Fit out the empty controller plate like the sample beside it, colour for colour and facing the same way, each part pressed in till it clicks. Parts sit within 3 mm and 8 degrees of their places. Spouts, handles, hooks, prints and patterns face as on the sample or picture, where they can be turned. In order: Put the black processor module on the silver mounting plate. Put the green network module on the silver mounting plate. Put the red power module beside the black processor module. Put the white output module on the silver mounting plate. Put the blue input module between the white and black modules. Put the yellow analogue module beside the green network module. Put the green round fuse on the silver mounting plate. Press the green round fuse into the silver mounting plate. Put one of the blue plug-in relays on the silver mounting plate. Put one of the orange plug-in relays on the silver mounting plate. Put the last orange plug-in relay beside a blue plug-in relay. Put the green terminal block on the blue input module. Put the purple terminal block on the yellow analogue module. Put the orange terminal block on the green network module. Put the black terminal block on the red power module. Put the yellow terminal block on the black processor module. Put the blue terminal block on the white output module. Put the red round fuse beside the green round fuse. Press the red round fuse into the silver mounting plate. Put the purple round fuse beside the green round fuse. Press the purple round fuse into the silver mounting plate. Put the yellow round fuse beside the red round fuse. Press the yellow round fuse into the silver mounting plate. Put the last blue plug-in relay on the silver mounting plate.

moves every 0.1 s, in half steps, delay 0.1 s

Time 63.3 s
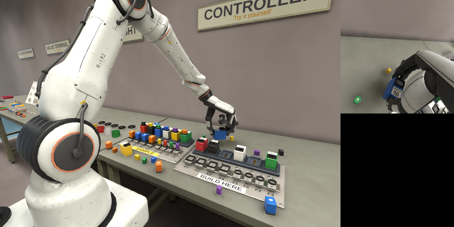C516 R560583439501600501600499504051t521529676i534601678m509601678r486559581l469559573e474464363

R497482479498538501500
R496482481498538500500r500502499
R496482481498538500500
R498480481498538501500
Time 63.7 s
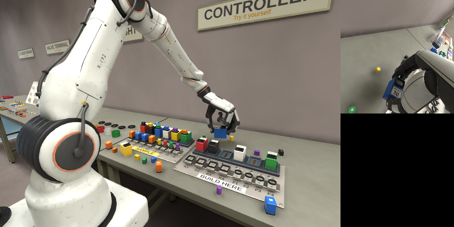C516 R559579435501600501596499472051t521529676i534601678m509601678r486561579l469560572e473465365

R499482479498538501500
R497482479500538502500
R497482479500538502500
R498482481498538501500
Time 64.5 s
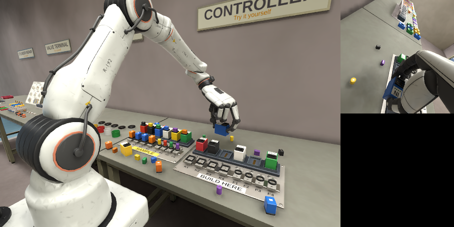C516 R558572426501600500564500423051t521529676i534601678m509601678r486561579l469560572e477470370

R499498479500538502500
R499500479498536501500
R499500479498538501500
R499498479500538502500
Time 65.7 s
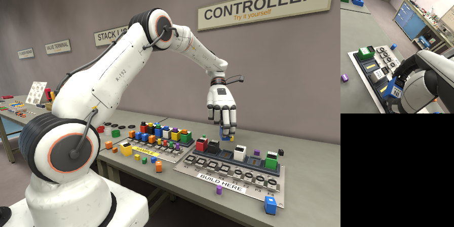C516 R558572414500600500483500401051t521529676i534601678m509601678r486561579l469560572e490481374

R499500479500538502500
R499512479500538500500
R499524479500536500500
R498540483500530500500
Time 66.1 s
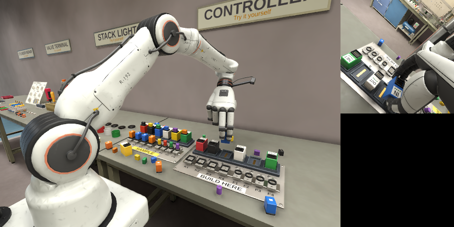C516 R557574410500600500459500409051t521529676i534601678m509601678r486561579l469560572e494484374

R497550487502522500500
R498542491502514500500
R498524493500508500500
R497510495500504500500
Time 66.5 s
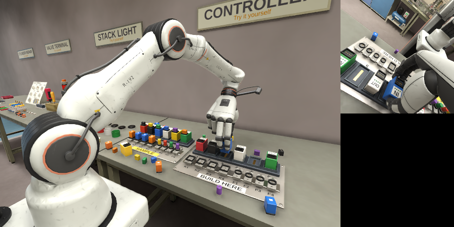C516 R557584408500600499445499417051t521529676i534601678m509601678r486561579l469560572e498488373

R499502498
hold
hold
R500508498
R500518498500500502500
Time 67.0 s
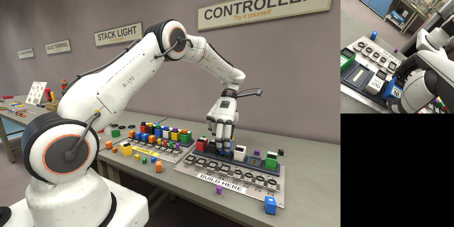C516 R557584408500600500444500417051t521529676i534601678m509601678r486561579l469560572e499488373

R499528498
R496530499
R495534497
R495540497
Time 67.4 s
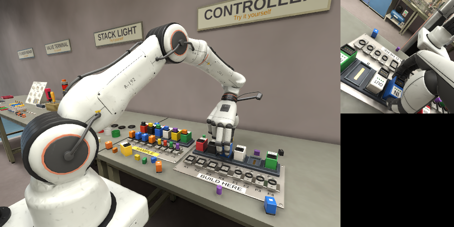C516 R557588408500600499444499417051t522529676i534601678m509601677r486561579l469560572e500489374

R495536497
hold
hold
R497520497t501516498i499493499m499493499
R497510497t500501500i500499500m500499500
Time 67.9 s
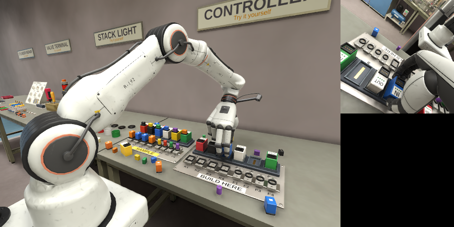C516 R557590407500600500444500417051t521528676i534600678m509600676r486561579l469560572e500490374

R496504499498500501500t500499500i500501500m500501500
R496500499t500499500i500502500m500502500
Rt500499500i500502500m500502500
R499492498t500499500i500503500m500502500
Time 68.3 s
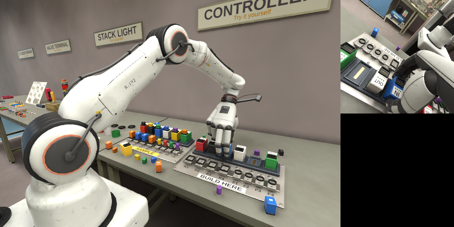C516 R557590407499600499444499417056t521525677i534602678m509602677r486561579l469560572e500490374

R497470497t500493500i500510500m500509501r500498505l501497503
R496446499500498500500t500489500i500512500m500512501l500498504
R487420501500496500500t500492500r500497509l501498508
R474412504500492500500t500498500r500499506l500499505
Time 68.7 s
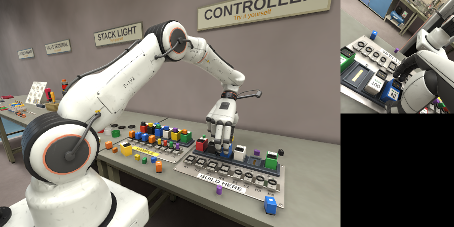C516 R556582407499600499445499416076t521516677i534613678m509613678r486559584l469557576e497485372

R442436509500482500500t500502500r500500505
R412472516500472500500m500501500r500500503l500500502
R394494520498468500500r500500503l501500502
R391498519498466500500l501500502
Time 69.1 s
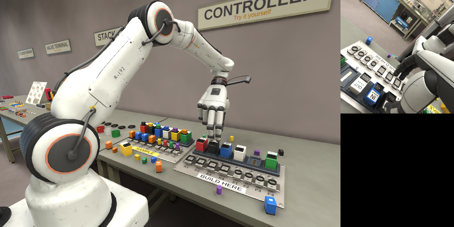C516 R545571410500600500456500410077t521517677i534615678m509615678r486558590l469556581e488476370

R393498518500466502500r500499502l501500502
R395500518500468502500
R394502520500468502500l500499502
R394504520500468502500
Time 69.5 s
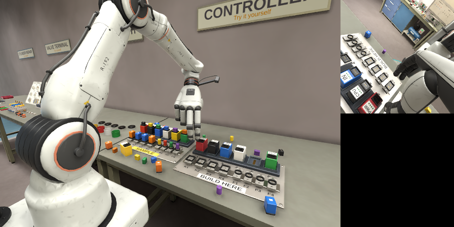C516 R519571415501600500483500401077t521517677i534615678m509616678r486557593l470556584e469465368

R395504518500468502500
R395506518500466502500l501500500
R397506518500466502500
R397506518501468502500
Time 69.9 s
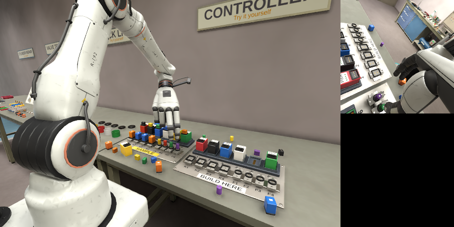C516 R499572419501600499506499400077t521517677i534615678m509616678r486557593l469555585e460462366

R397504517501468502500
R397504517501468502500
R395504518500466502500
R397506518500466502500
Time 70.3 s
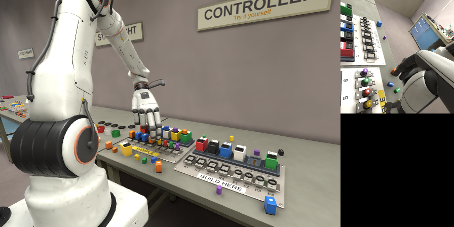C516 R473574424501600500534499406077t521517677i534615678m509616678r486557593l470555584e447459364

R397506518501468504500
R403508518501470504500
R421522514501474502500
R442536511501482502500
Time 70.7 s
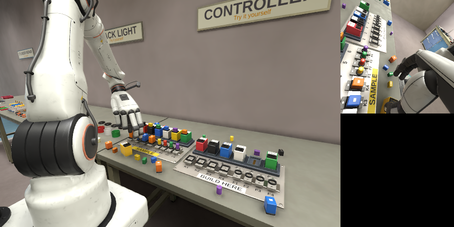C516 R452576428501600500556499417077t521517677i534615678m509616678r486557593l470555584e438460365

R468536505501490502500
R487526503
R498512500501498502500
hold
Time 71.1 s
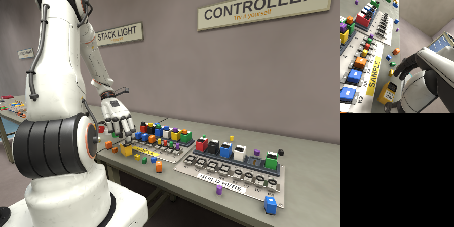C516 R445583429501600500562499421077t521517677i534615678m509616678r486557593l470555584e436462368

R500498498500500502500
hold
hold
hold
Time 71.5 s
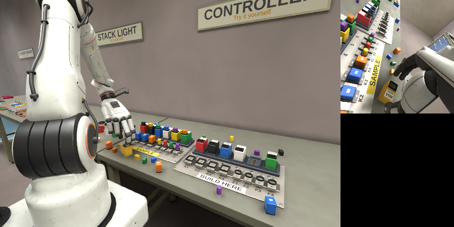C516 R445583429500600500562500422077t521517677i534615678m509616678r486557593l470555584e436462368

hold
R502500499
R504500499
hold
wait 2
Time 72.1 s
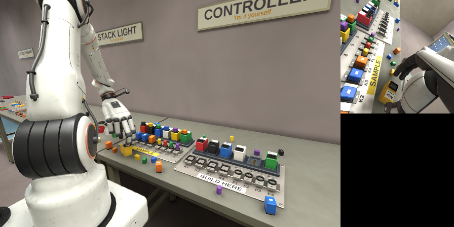C516 R445583429500600500562500422077t521517677i534615678m509616678r486557593l470555584e436462368

R501518496t500505500i500495500m500495500
R501536496500502500500
R501544496t500505500i500495500m500495500
R500536498t500504500i500495500m500495500
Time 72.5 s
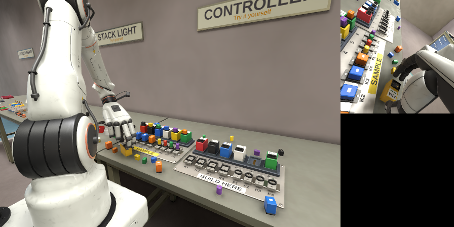C516 R445590429500600499561499421068t522522677i534610678m509611678r486557593l470555584e436464372

R500522498t500504500i500495500m500495500
R500510498t500504500i500495500m500495500
Rt500504500i500495500m500495500
Rt500504500i500495500m500496500
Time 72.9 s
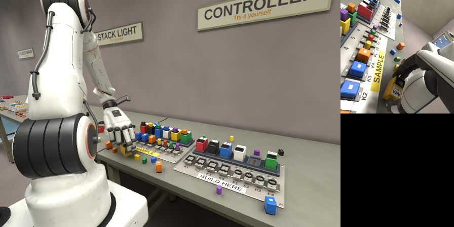C516 R445594429500600499561499421056t522526677i534604678m509604678r486557593l470555584e435465373

Rt500499500i500495500m500495500
Rt500506499i499498499m500498499
Rt501519497i499493499m499494498r500501497l500501497
R502494499t502531493i498489497m499490496r500500496l501500496
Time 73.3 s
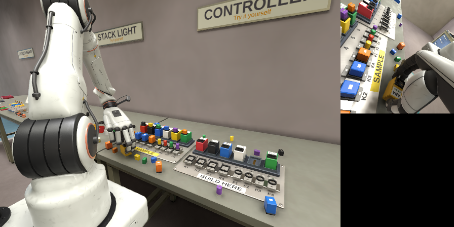C516 R445594429500600500561500421053t522528677i534602678m509602677r486557593l470556584e435465373

R505474497t502531493i498485497m499487496r500500496l501501496
R514452495502504500500t502531492i498483496m500484495r500500496l501501496
R543440486502512500500r500500496
R573442478500518500500m500485496r500501496l500501497
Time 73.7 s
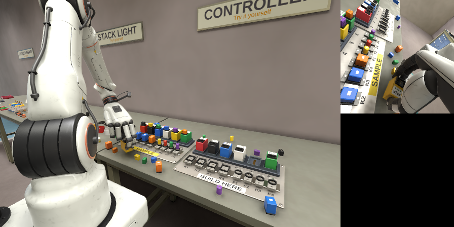C516 R447587429500600501560500420051t521529676i533602678m509602677r486557588l470557579e437463370

R593454473498524500500r499501496l500501497
R599468472498528500500
R605476472499528498500r500501496l500501497
R605476472499528498500
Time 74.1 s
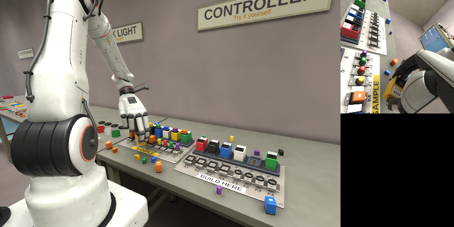C516 R467578423499600500544501410051t521530676i533602678m509602678r486558583l470558575e445459364

R604476469499528498500
R604478469500526498500r499502498l500501499
R606480470500528498500
R608482470499528498500
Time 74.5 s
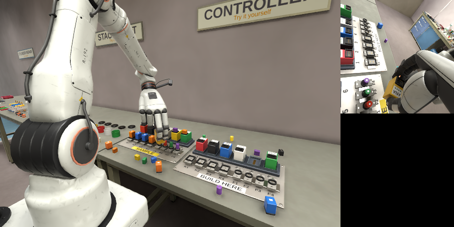C516 R493572416499600501522501402051t521530676i533602678m509602678r486560580l469560573e455458360

R606486470499528498500
R606486470499528498500
R606486470499528498500
R605488472499528498500
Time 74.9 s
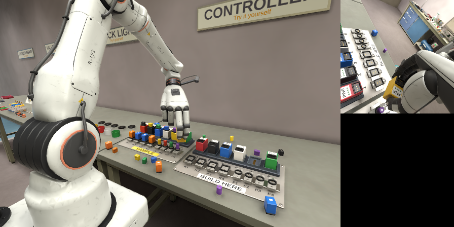C516 R516569410499600500500500400051t521530676i533602678m509602678r486560580l469560573e466461362

R605494472499528498500
R606498470500526498500
R604500469500526498500
R604498469501528496500
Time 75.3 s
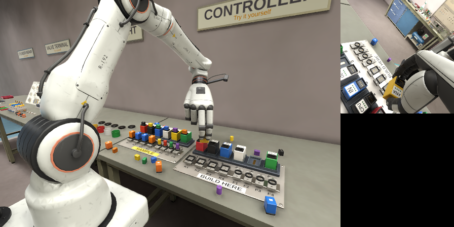C516 R536569404499600500482500402051t521530676i533602678m509602678r486560580l469560573e476465364

R606498470499528498500
R604498471500526498500
R601500473500526498500
R595502471501524496500
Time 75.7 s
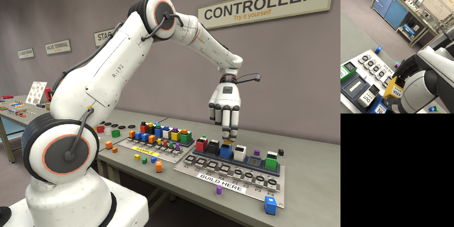C516 R559568398498600500461499408051t521530676i533602678m509602678r486560580l469560573e491475366

R586514475501522496500
R573530480500518498500
R550554487500512498500
R530566493500508498500
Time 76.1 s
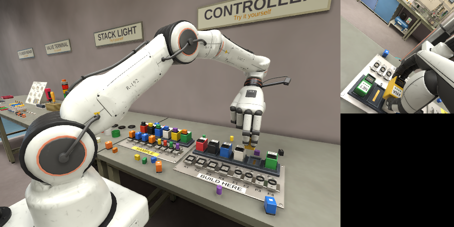C516 R578575393498600500446499416051t521530676i533602678m509602678r486560580l469560573e508493367

R515554497
R508532500501500496500
R502512500
R498502500500500498500
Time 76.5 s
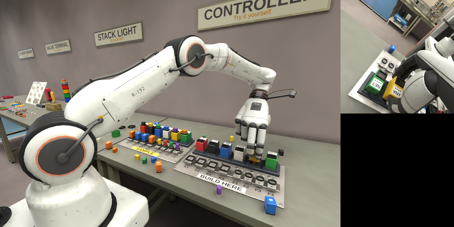C516 R581584392499600500444499417051t521530676i533602678m509602678r486560580l469560573e511498368

hold
hold
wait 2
R496496501
R494496501
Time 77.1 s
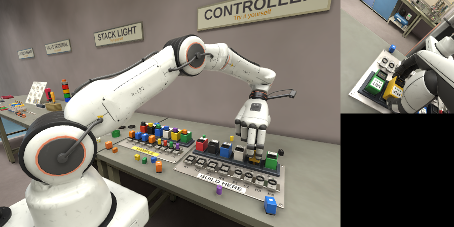C516 R581584392500600500444500417051t521530676i533602678m509602678r486560580l469560573e511498368

hold
hold
hold
R499510498
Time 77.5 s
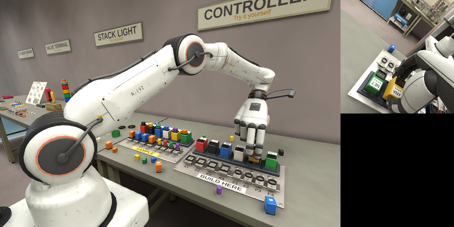C516 R580584393500600500444500417051t521530676i533602678m509602678r486560580l469560573e510497368

R500522498498500501500
R499530498
R499532498
R495536497
